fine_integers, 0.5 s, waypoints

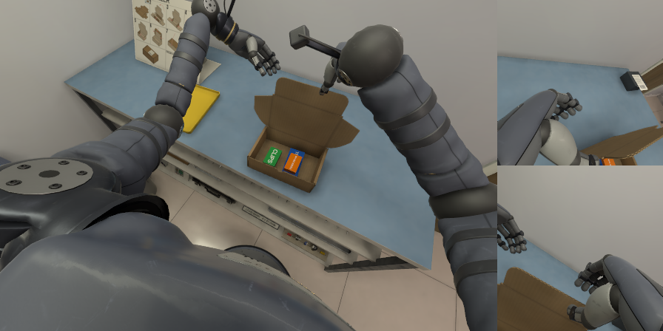R 563 38 1104, 27 14 -95, 96 0 28, 30, tips 15 24 125, 21 69 125, 4 70 126, -12 70 122, -28 72 109. L 630 213 1049, -32 -78 -53, -92 14 36, 76, tips 15 -1 124, 21 -92 125, 4 -93 126, -13 -93 122, -27 -90 109. Base. Head 26 60. Camera 110 29 1411, 45 22 -87, 44 -90 0
56327,3841,110425,21030,21507,4500,3024,1484,2427,12468,2061,6924,12487,399,6978,12561,-1201,7036,12204,-2759,7204,10886,63034,21307,104908,15643,-14977,4324,7627,1500,-116,12418,2105,-9221,12543,394,-9265,12554,-1279,-9291,12202,-2713,-9047,10868,0,0,0,4549,10472

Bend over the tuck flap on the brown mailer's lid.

57128,4302,106985,21026,21507,4501,1463,1489,3375,12476,2059,6149,12574,400,5968,12572,-1202,6020,12112,-2762,6353,10890,63025,21356,104885,15650,-14974,4315,6105,1511,-1010,12421,2101,-8356,12543,398,-8414,12555,-1276,-8355,12203,-2713,-8548,10968,3,0,2,4548,10465
